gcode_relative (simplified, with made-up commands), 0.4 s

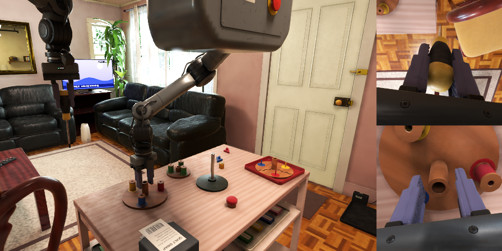R 368 -16 862, 0 0 -100, -1 -100 0, 41. L 430 220 1203, 0 0 -100, 21 98 1, 27. Base. Camera -352 436 1330, 70 -67 -27, -69 -72 1

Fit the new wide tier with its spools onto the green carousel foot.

T1 G91 G1 X-0.5 Y0.0 Z-3.8 A0.0 B0.1 C0.0 S17.1
T2 G91 G1 X0.0 Y0.0 Z0.0 A0.0 B0.0 C0.0 S17.9
